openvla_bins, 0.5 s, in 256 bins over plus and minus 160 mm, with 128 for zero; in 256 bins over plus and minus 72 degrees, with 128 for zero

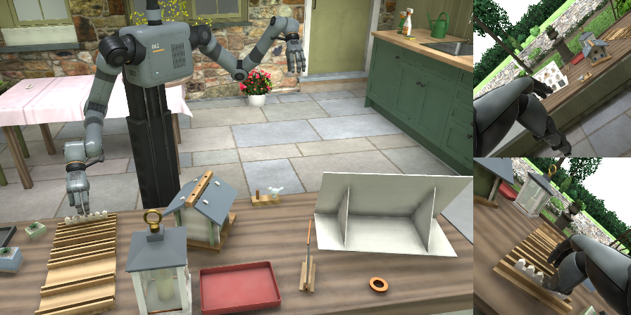R -531 180 1278, 10 97 21, 25 17 -95, 27, tips 16 25 123, 25 69 125, 6 69 125, -13 40 67. L 255 -402 1658, 6 96 27, -10 -26 96, 96, tips 17 13 122, 29 -106 123, 6 -107 125, -18 -107 121. Base. Camera 1640, -3 -88 -47

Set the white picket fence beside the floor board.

129 149 140 128 128 128 73 128 128 128 128 128 128 128 128 128 128 128 128 128 128 128 128 128 128 255 128 128 128 128 128 128 128 128 128 128 128 128 128 128 128
